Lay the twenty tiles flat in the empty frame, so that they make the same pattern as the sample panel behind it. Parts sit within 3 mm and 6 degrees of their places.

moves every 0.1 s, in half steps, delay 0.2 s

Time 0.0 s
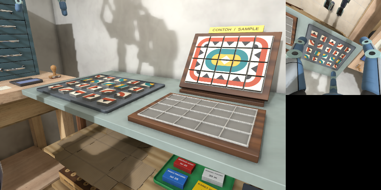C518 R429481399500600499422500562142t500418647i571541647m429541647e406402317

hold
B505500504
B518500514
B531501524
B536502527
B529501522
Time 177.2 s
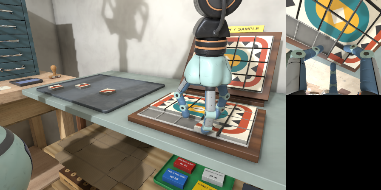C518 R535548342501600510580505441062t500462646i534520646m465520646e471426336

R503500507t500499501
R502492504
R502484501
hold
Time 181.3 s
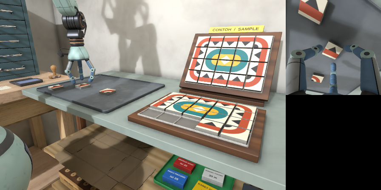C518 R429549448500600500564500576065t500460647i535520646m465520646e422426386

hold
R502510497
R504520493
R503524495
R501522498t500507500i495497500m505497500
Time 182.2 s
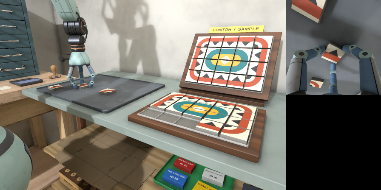C518 R430555447500600500564500577053t500468647i531518647m469517647e423428388

Rt500514494i478488491m521489491
Rt500519491i471483486m529484486
Ri472485487m528485487
hold
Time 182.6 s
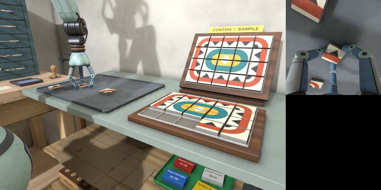C518 R430555447500600500564500577050t500470646i530517646m470516646e423428388

Rm527486488
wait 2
R500496500
R500488500
R502468497500502500500i472487488m528487488
R509452489500506500500
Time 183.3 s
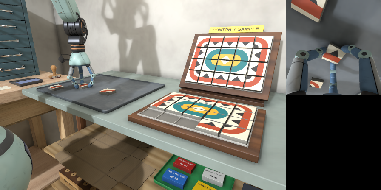C518 R430555447500600500564500577049t500471646i530516646m470516646e423428388

R525450471500512500500
R543458454499518502500
R559470435499526502500
R570482425500532500500
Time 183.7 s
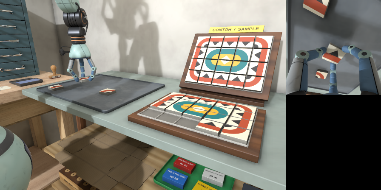C518 R432547444500600500567500574049t500471646i530517646m470516646e424423382

R575490420500534500500i471487487
R575498417498534499500
R576500415498534499500
R578500416498536499500
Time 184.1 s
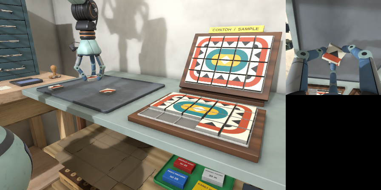C518 R449542427499600501584500555049t500471646i530517646m470516646e429416371

R579500415498536499500
R578500416498534499500
R576500418498534499500t500517493i471487487m529488487
R578500416498534499500
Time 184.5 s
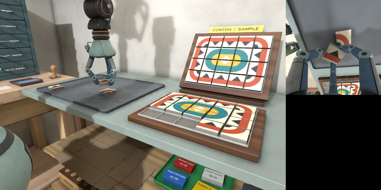C518 R464542411499600500594501534049t500471646i530517646m470516646e434413362

R576500415498534499500
R578500416498534499500
R578500416498536499500
R578500416498536499500
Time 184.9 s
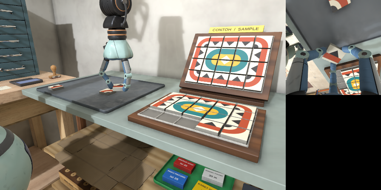C518 R481542394499600501600501509049t500472646i530517646m470517646e439412356

R578502416498534499500
R576504418498534499500i470488487
R578506416499534497500
R578508416498534499500
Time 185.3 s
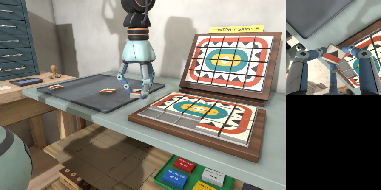C518 R500542374499600501598501479049t500472646i530517646m470517646e447413350

R575512420498534499500
R573512423498532499500
R559512435498526499500
R545512450498520499500m530489487
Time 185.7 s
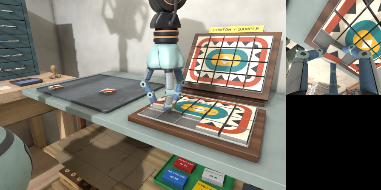C518 R517544356499600501589501455049t500472645i530517646m470517646e457417345

R531510469499514497500
R519506481499508497500
R507502493
R502500497
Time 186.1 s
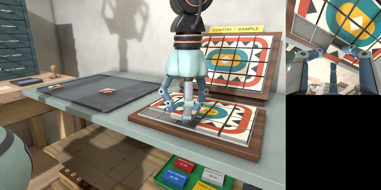C518 R526547347500600501582500443049t500472645i530517646m470517646e464421341

R500500500t500515494i470489487
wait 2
R500506500500502500500
R500514500
R500518500
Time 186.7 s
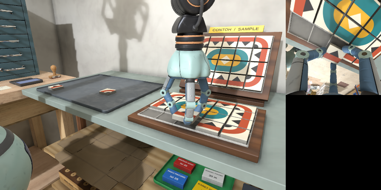C518 R526547346500600500582500442049t500472645i530517646m470517646e465422340

R500516500t500511496i477490491m522491492
R500512500t500504499i492497498m508497498
R500508500t500499500i501501500m499500500
Rt500497500i502502500m498501500
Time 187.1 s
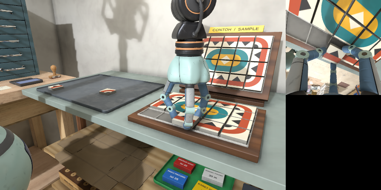C518 R526550346500600500581500442049t500472645i530517646m470517646e467423341

R500500500502500501500t500495500i504502500m496502500
R496490500512500500500
R493482503519500500500i502501500
R489486510513500498500t500496500i499500500m501500500
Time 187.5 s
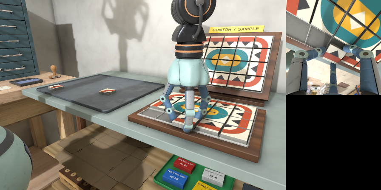C518 R526551346500600501581500442055t500468646i533519646m467518646e468424341

R487494518506500499500t500496500m501500500
R495500520i499500500
R503500518t500498500
R508500514
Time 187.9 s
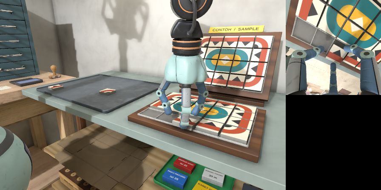C518 R524549348501600510581505442060t500464646i534520646m466519646e465421339

R509500512
R506500509
R506500506
R502492504
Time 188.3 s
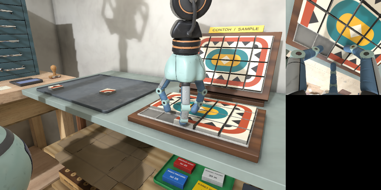C518 R525549351501600510581505442061t500462646i533520646m466519646e466422341

R502486501
R502490501
hold
R500500500
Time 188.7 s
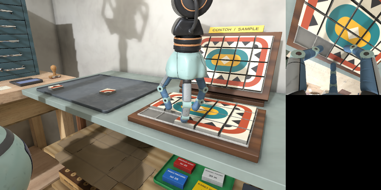C518 R526547352501600510581505442062t500462646i533520646m466519646e465422341

Rt500499500
R497498501t500498500i502500500m499501500
R495490504500498500500
R490484508500496500500
R473482521498490499500
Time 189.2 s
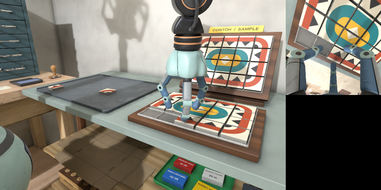C518 R526547353501600510581505442062t500461646i534520646m466519646e465421341

R453484534498484499500
R435488549498478499500
R424494559498474499500
R418498565498470499500
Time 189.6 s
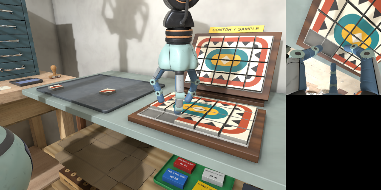C518 R520543357501600509585504448064t500460646i535520646m465520646e459418342

R416500563498470499500
R415500562498470499500
R413500564498470499500
R413500564498470499500
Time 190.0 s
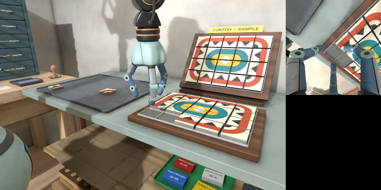C518 R505542368500600508593502464064t500460646i535520646m465520646e448413347

R415500565498470499500
R416500563500470500500
R415500565500470500500
R415500565500470500500
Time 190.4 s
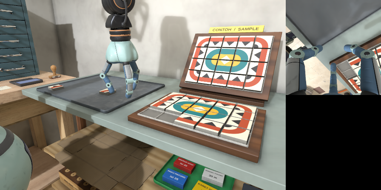C518 R483542383501600506599500489064t500460646i535520646m465520646e439410350

R415500565499470502500
R413500564497470501500
R415500565498470499500
R415500565500470500500
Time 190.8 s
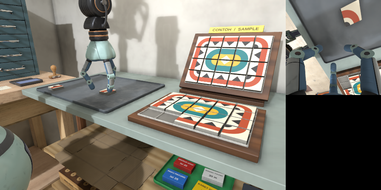C518 R465542396500600505599499512064t500460646i535520646m465520646e432409353

R415500565499470502500
R415500565499470502500
R414500567499470502500
R414502567499470502500
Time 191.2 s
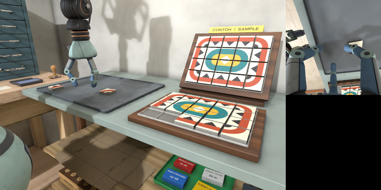C518 R446542410501600503594498534064t500460646i535520646m465520646e426410359

R413504564499470502500
R413508564499470502500
R416514563499470502500
R419518563499472502500
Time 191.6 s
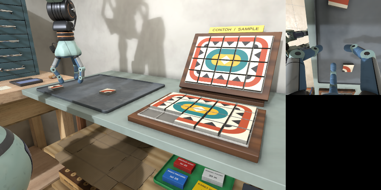C518 R427542423500600502584499554064t500460646i535520646m465520646e421413367

R423518560499474502500
R434518551499478502500
R449516537500482500500
R466512524502488501500
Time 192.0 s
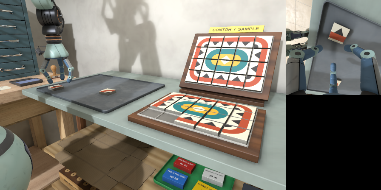C518 R409546436500600500570500571064t500460646i535520646m465520646e414419378

R482510515502492501500
R493506507
hold
hold
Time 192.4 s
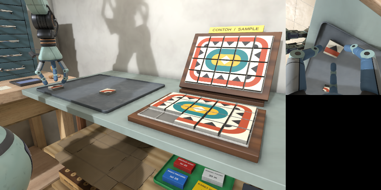C518 R401549442500600500563500578064t500460646i535520646m465520646e410422383

hold
hold
R501510498
R499522497
R499526497
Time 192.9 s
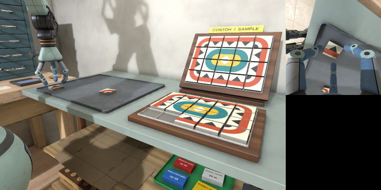C518 R401549443500600500562500578064t500460646i535520646m465520646e410423383

R501522498t500505500i495498500m505497500
R501518498t500511500i490495500m510494500
R500514500t500511500i490495500
R500506500t500510501i500500501m499501500
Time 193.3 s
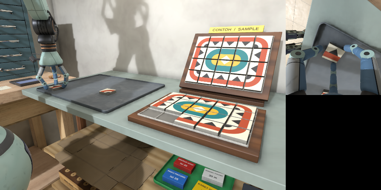C518 R401554442500600500563500578060t500462646i533519646m467519646e410425386

Rt500502500i495498499m506498499
Rt500509496i484492494m517491494
Rt500516493i473485488m527484488
Rt500519492i471484486m530484486
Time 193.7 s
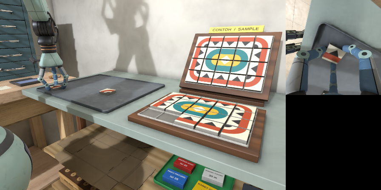C518 R401555442500600500562500578052t500470647i531518647m469518647e410425387

R500502500m529485487
Ri472486487
hold
Ri471487487m528486487
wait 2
R500496500
R501488498
R505468496
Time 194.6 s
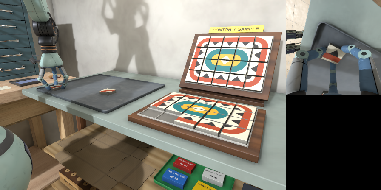C518 R401555442500600500562500578048t500471646i530516646m470516646e410425387

R511452490499504502500i471487487m529487487
R527450479499510502500
R545458465500518500500
R562470449500524500500
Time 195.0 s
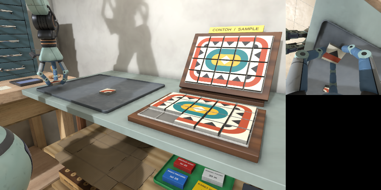C518 R403548440499600500564501577048t500471646i530516646m470516646e411422383

R576482438498530499500
R583492434498532499500
R584498432498532499500
R584500432500534500500
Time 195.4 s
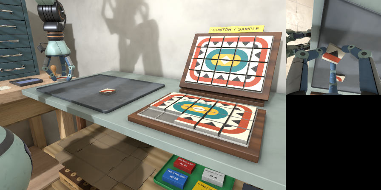C518 R417542429499600500578500563048t500471646i530516646m470516646e417415372

R584500432500534500500i470488487m529488487
R584500432498532499500
R584500432498532499500
R584500432498532499500
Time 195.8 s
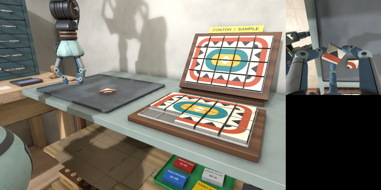C518 R435542415499600501591501542048t500471645i530516646m470516646e423411363

R586500433499532497500
R586500433499534497500
R584500432498534499500
R584500432498532499500
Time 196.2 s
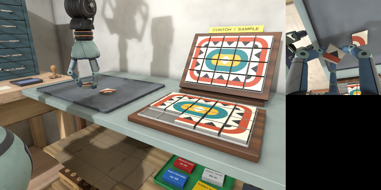C518 R454542401499600501598501519048t500471645i530516646m470516646e428409356

R586500433498532499500
R586500433498532499500
R586500433498532499500
R584500432498532499500
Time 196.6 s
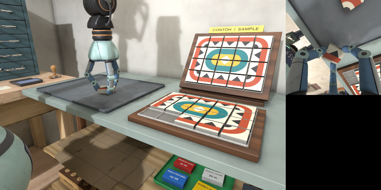C518 R473542386499600501600501493048t500471645i530516646m470516646e434409352

R586502433498532499500i470489487m530488487
R587506431498532499500
R586510433498532499500
R584512437498532496500
